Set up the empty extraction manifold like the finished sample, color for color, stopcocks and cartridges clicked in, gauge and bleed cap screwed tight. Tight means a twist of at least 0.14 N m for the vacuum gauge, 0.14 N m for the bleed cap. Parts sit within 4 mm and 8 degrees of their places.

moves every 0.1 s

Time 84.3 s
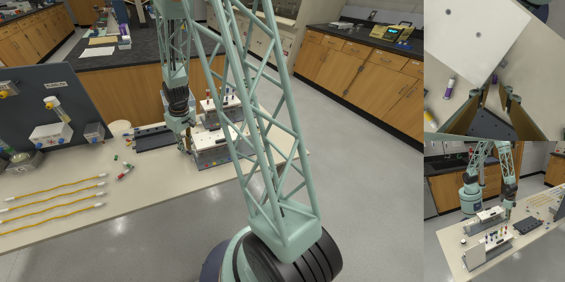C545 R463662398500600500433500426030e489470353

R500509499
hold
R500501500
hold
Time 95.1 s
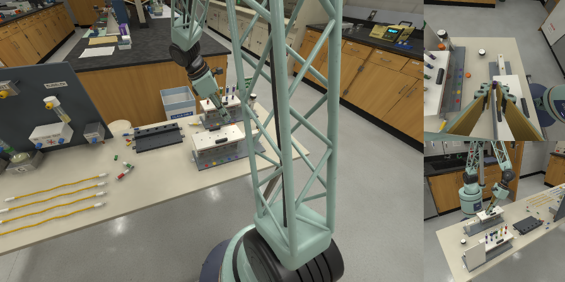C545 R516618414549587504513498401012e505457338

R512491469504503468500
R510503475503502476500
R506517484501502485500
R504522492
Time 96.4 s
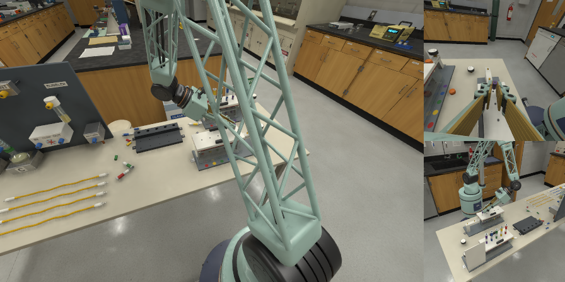C545 R521623401579561506508500400012e486468348

R499505500
R500505500
R501506500
R500506500500500500500
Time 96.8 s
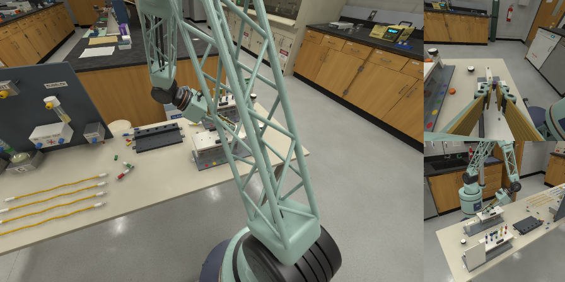C545 R521625401580560507508501400012e484470350

R500506499
R500506499
R500506500
R500505500
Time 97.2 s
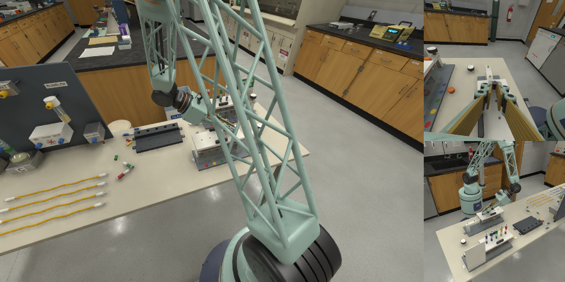C545 R521628401580559507508501400012e482472351

R500505500
R500505500
R500506500
R500506500
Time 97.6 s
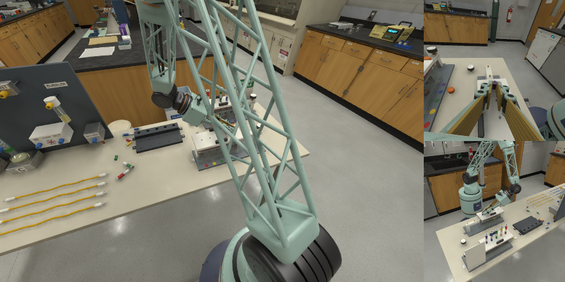C545 R521628401581558507508501400012e481473353

hold
R500504500
R500501500
R500500500
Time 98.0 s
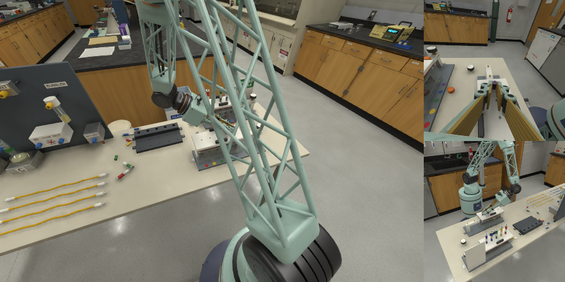C545 R521628401581559507508501400012e482473352

hold
hold
R499500500500500499510
R499500500500500500508
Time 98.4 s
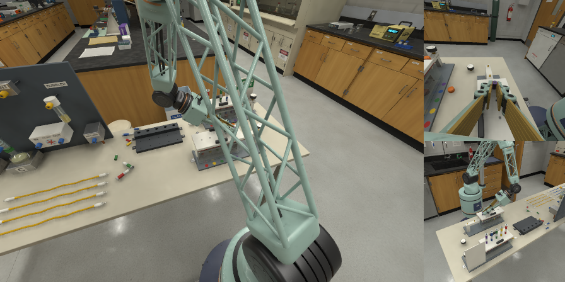C545 R521628401580559507508500400014e482472352

hold
hold
hold
hold
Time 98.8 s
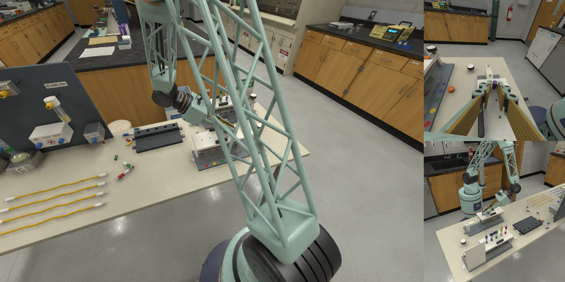C545 R521628401580560507508500400020e482472352

hold
hold
R493490499
R483480499500501500507
R471473502502503500500
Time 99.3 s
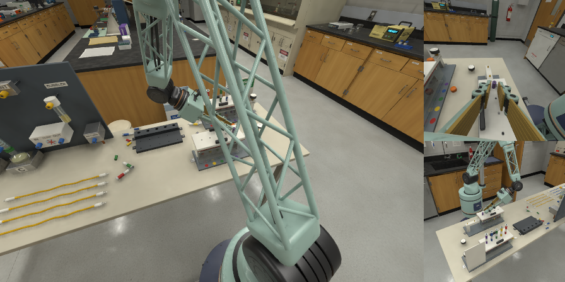C545 R516622401580560507507501400026e482470349

R460473508503506500500
R451478512506513500500
R445486515510519501500
R446494517512524501500
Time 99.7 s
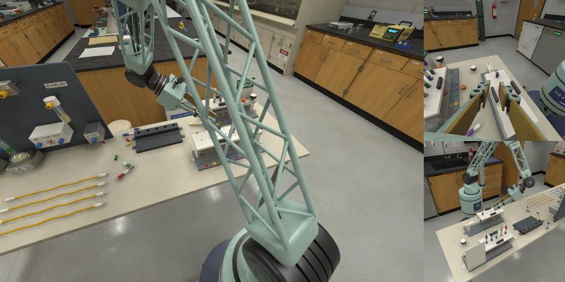C545 R494614406579562497486513402027e477472347

R449497516514527502500
R452501517515529502500
R453502516515529502500
R453505516515528502500
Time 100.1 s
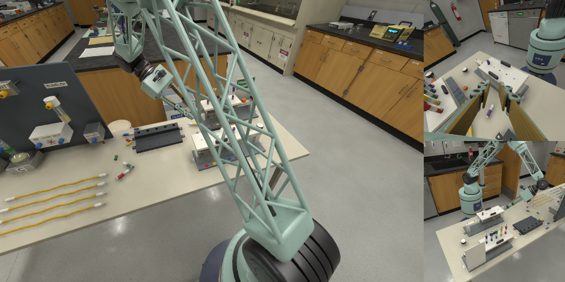C545 R475613412573566481451530418027e470482357

R454505516515528503500
R454506516515528503500
R455507516515528503500
R454509515515528504500
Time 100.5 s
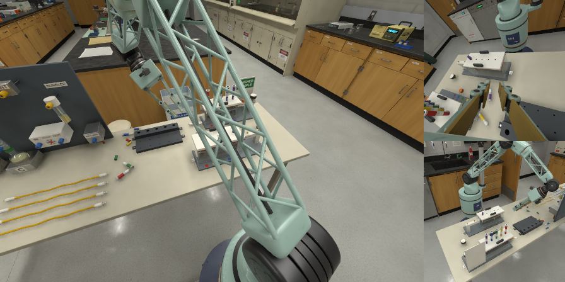C545 R454615419560574469422543454027e465492365

R455509515515528504500
R454509515515528504500
R454511514515528504500
R455511514516528505500
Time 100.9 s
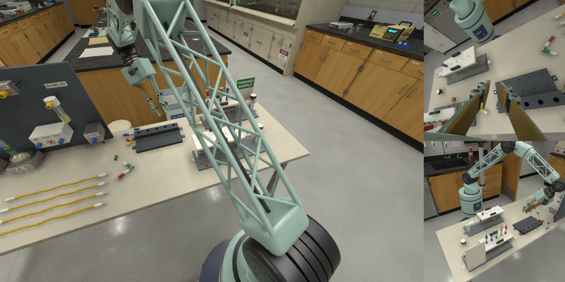C545 R434619425543583465411546499027e462498369

R455512514516528505500
R455513514516528505500
R454515515516528505500
R455514513516528505500
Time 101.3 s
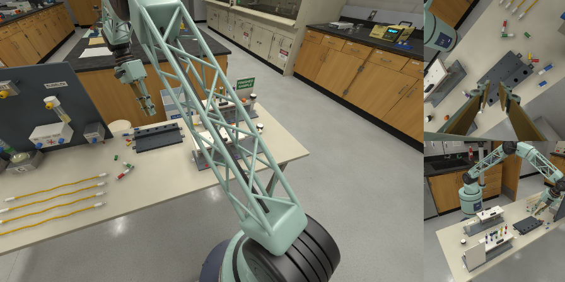C545 R415624431527592471419538545027e459501370

R455516514517528505500
R455517513517528505500
R455519513517528506500
R454523514517527505500
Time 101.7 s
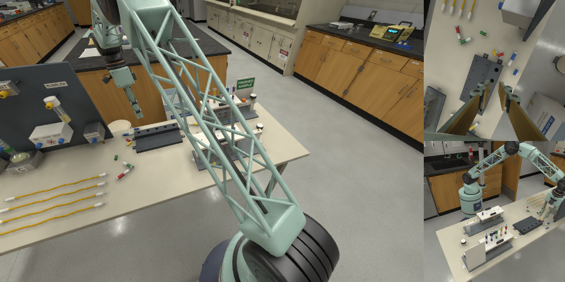C545 R393633438512598487449518584027e454502367

R452527514516524505500
R453533514513519504500
R460535512510513504500
R473536509507507503500
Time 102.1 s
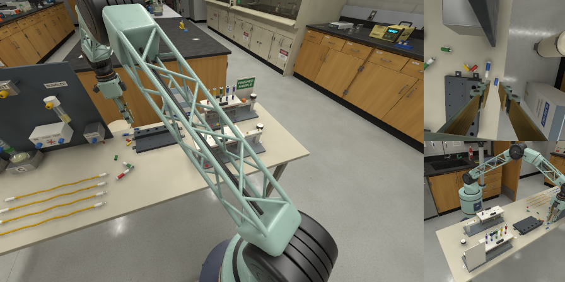C545 R375646443508600499472503596027e444511366

R486531505504503502500
R494523503
R498517501
R500508500
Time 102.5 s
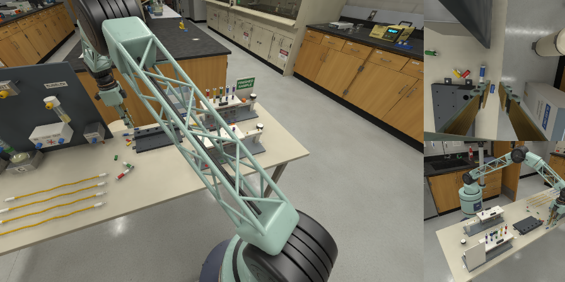C545 R372655444508600501473501596027e440518368

hold
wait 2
R500501500
hold
hold
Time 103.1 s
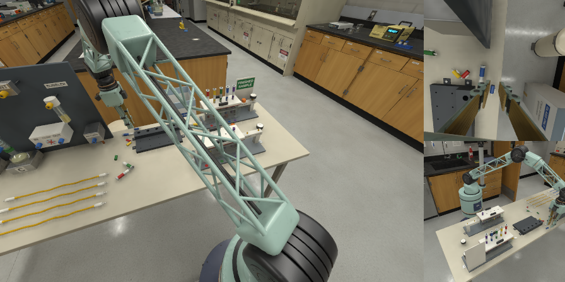C545 R372656444507600502473500596027e440517368

R500504499500501500500
R501508498500502500500
R501513498500502500500
R500514499
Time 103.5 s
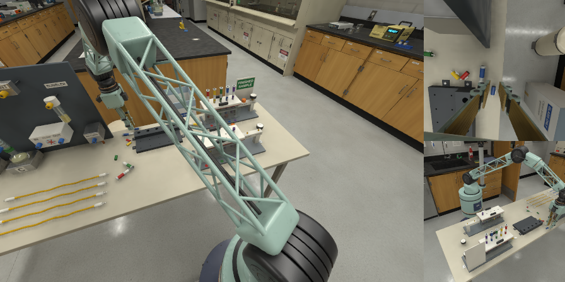C545 R373658443507600501475500597027e440518368

R500513500500501501500
R501510500
R501505500
hold
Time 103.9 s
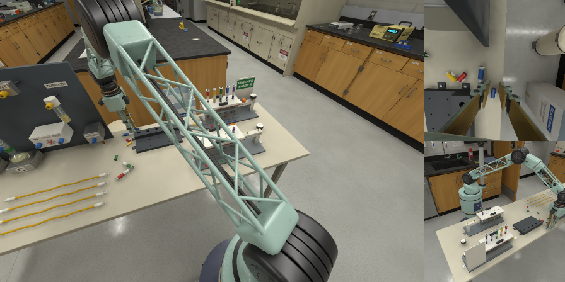C545 R373663443506600501476500597027e439520369

hold
R500500500500500500473
hold
hold
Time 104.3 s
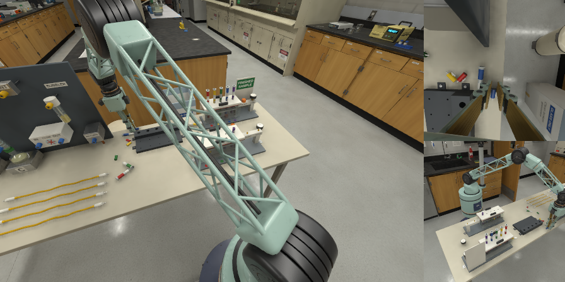C545 R373663443506600501476500597013e439520369

hold
hold
hold
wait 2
R500487499
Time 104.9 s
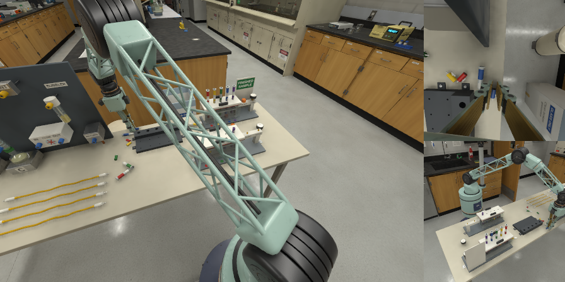C545 R373663443506600501476500597012e439520369

R503473498500499500500
R515460494500496498500
R529458490500493496500
R540459486498486493500
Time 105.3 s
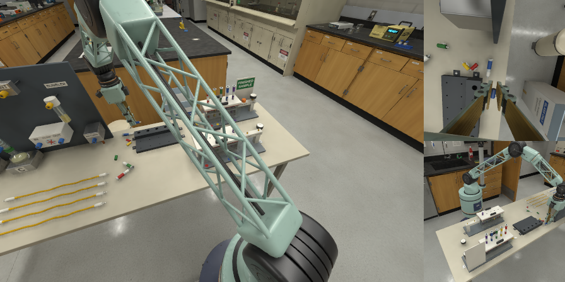C545 R379649441507600503471499596012e445507364

R546462484497478490500
R546469484495474487500
R545472484494471485500
R544476486493471483500
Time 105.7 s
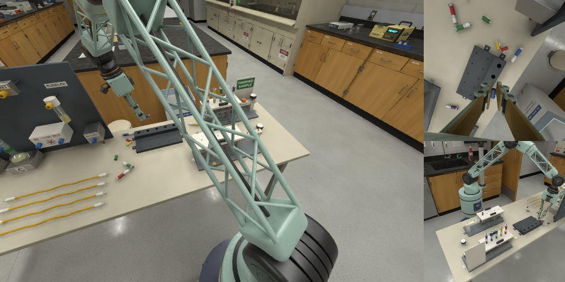C545 R401633433522598504433512573012e454493356

R545477485492471483500
R544479485490471483500
R545480485489472482500
R545481485488473482500
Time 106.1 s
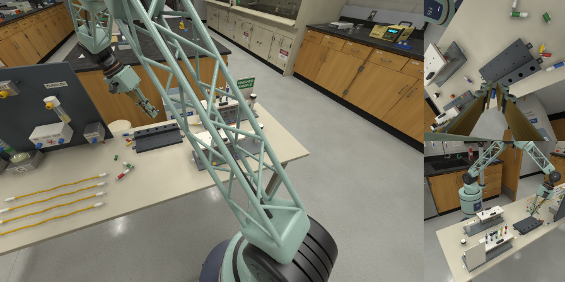C545 R421624426540591506414536536012e458485351

R545482485487473481500
R545483485486474481500
R545485486485475481500
R545485486484477481500
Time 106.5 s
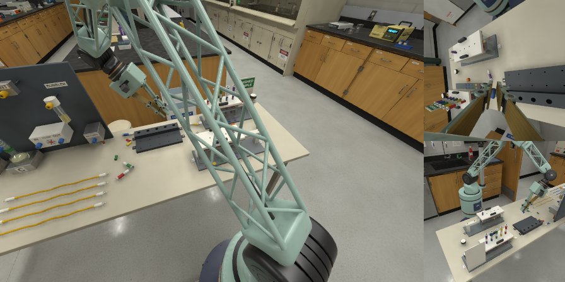C545 R441616420558581508419559492012e460481346

R545486486483478480500
R545488485481479480500
R544489485480480479500
R543489486479481479500
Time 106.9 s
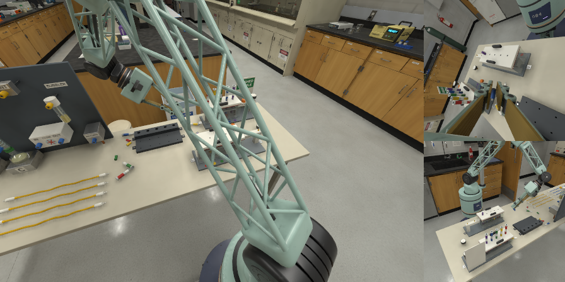C545 R460611414575566510446569451012e461478344

R543490486478482479500
R542492487477484480500
R541494487477485480500
R541495487476487479500
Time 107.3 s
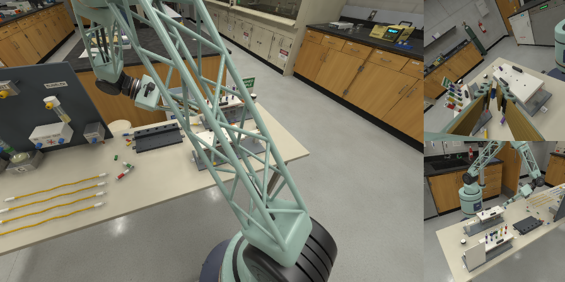C545 R479608408588546511481556420012e460479344

R540496486476488479500
R541499487475490479500
R545501486474493479500
R550507485475496479500
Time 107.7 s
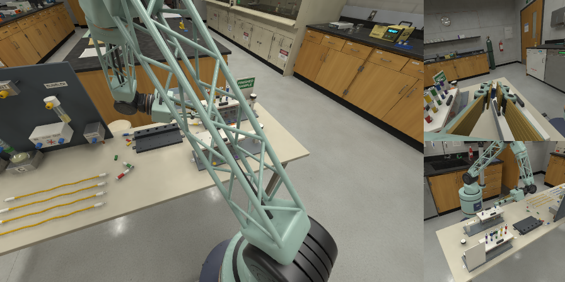C545 R498608402597523512506524403012e458484349

R550514485477499481500
R536522490483501486500
R519527494489502491500
R507524497
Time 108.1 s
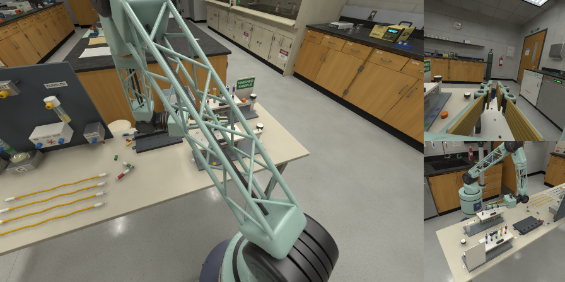C545 R512617398599506508508500400012e453498362

R502517499
R501509500
hold
R500500500
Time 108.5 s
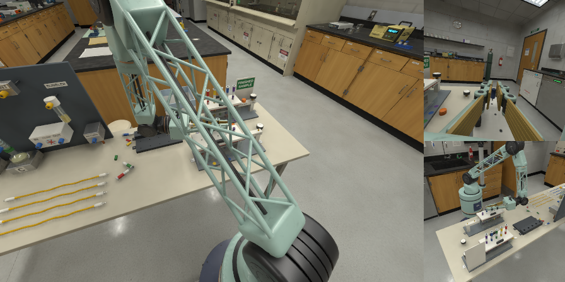C545 R512620398599507508508500400012e451502365

hold
hold
hold
R500501500
R500503500499500500500
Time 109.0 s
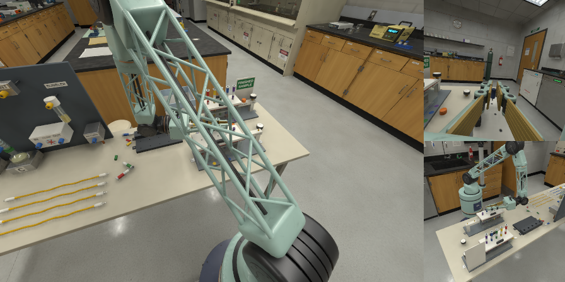C545 R512620398599507508508500400012e452502364

R500505500
R500506500
R500506500
R500506500
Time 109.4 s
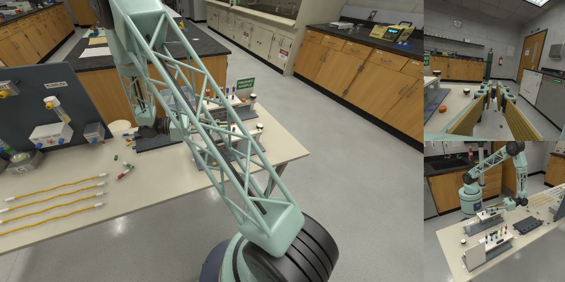C545 R512623398599507508508500400012e451504366

R500506500
R500505500
R500506500
R500505500499500501500
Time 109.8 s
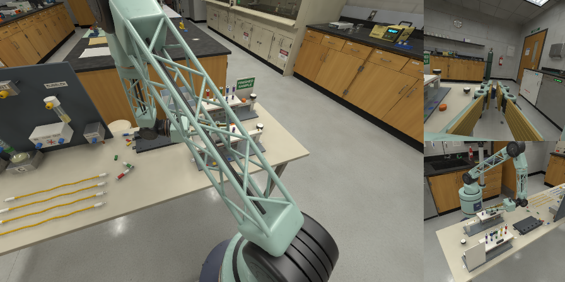C545 R512626398599507508508500400012e450506367

R500505500
R500505500
R500506500
hold
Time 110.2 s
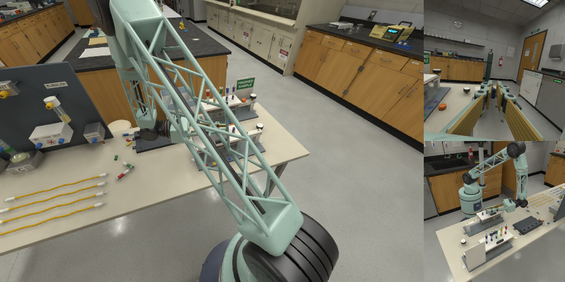C545 R512626398599506508508499400012e449507367

hold
R500503500
R500500500
hold
